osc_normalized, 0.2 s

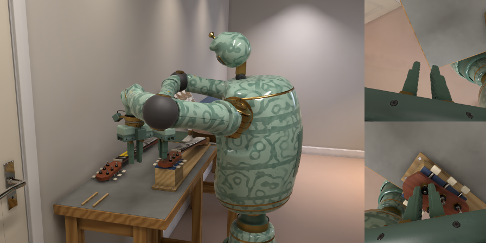R 363 24 134, 1 0 -100, 76 -65 0, 12. L 381 274 193, 1 0 -100, -60 -80 -1, 20. Base. Camera -90 1447 606, 25 -94 -22, -97 -26 1

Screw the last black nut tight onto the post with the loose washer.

[0.001, 0.000, -0.022, 0.000, 0.000, 0.000, 0.99, 0.000, 0.000, 0.000, 0.000, 0.000, 0.000, 0.64, 0.000, 0.000, 0.000]
